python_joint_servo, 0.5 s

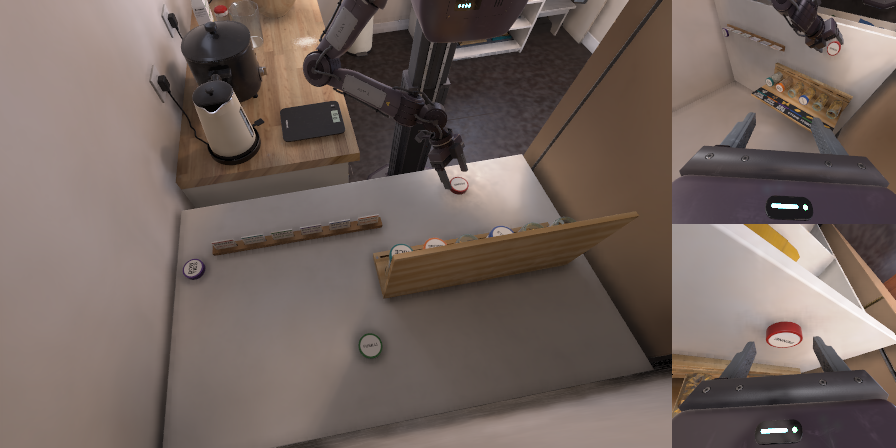R joints 3 40 -53 117 -15 -47 40, 376 -24 39, 45 40 -80, -66 75 0, 82. L joints 151 58 -84 138 -67 34 -152, 332 67 543, 47 -45 -76, -9 83 -54, 80. Torso joints 884. Base. Camera 971 -427 862, -50 1 -87, 10 99 -4
right.servo_j([0.046, 0.702, -0.916, 2.034, -0.270, -0.828, 0.705])
right.gripper.move(0.082)
left.servo_j([2.634, 1.013, -1.474, 2.416, -1.176, 0.599, -2.661])
left.gripper.move(0.080)
torso.move(0.884)
base.move(0.000, 0.000, 0.000)

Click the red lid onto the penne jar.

right.servo_j([0.076, 0.639, -0.944, 1.934, -0.239, -0.798, 0.663])
right.gripper.move(0.074)
left.servo_j([2.634, 1.014, -1.473, 2.417, -1.175, 0.600, -2.660])
